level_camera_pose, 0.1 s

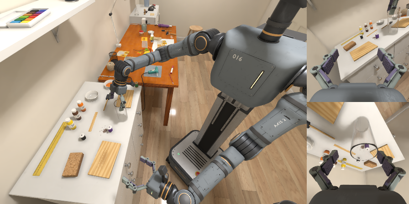R -207 606 532, -27 94 -21, 62 0 -79, 106. L -77 606 184, -85 9 52, 51 34 79, 106. Camera 743, 1 74 67, 100 -2 0
R448652383473594479562500421106 L481651296415509552551534579106

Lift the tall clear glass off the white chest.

R454647383471594481553500415106
